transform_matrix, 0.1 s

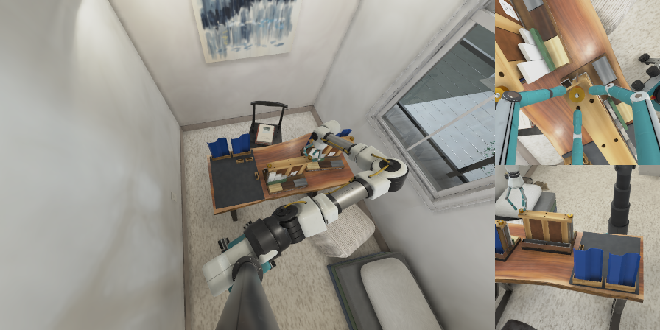R 295 -701 1026, 0 0 -100, -20 98 0, 44, tips 0 -28 199, 24 14 199, -24 14 200. Base. Camera 27 -46 2014, 39 -22 -89, -50 -86 -1
matrix: -0.981 -0.196 0.002 0.295 -0.196 0.981 0.003 -0.701 -0.002 0.002 -1.000 1.026; gripper: 0.044; thumb: 0.000 -0.028 0.199; index: 0.024 0.014 0.199; middle: -0.024 0.014 0.200
base: 0.000 0.000 0.000

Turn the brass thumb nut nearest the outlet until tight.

matrix: -0.981 -0.195 0.002 0.295 -0.195 0.981 0.003 -0.702 -0.003 0.002 -1.000 1.023
